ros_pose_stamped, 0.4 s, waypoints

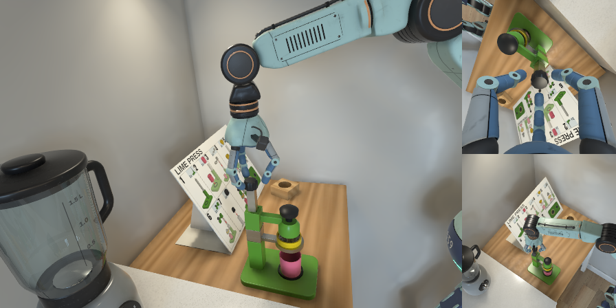R 571 179 1116, 0 -1 -100, 99 11 0, 48, tips 0 -32 146, 28 16 146, -27 16 146. Base. Camera 400 694 1402, 35 -86 -38, -94 -34 -11
pose: {position: {x: 0.5706, y: 0.1792, z: 1.1158}, orientation: {x: 0.667, y: 0.745, z: -0.002, w: 0.003}}
gripper: {position: 0.0476}
thumb: {thumb_x: 0.0000, thumb_y: -0.0321, thumb_z: 0.1464}
index: {index_x: 0.0276, index_y: 0.0158, index_z: 0.1463}
middle: {middle_x: -0.0272, middle_y: 0.0159, middle_z: 0.1464}
base: {forward: 0.0000, left: 0.0000, turn_left: 0.000}

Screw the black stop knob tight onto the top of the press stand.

pose: {position: {x: 0.5300, y: 0.1682, z: 1.1474}, orientation: {x: 0.667, y: 0.745, z: -0.003, w: 0.003}}
gripper: {position: 0.1001}
thumb: {thumb_x: 0.0000, thumb_y: -0.0579, thumb_z: 0.1465}
index: {index_x: 0.0497, index_y: 0.0287, index_z: 0.1463}
middle: {middle_x: -0.0499, middle_y: 0.0288, middle_z: 0.1464}
base: {forward: 0.0001, left: 0.0000, turn_left: 0.000}
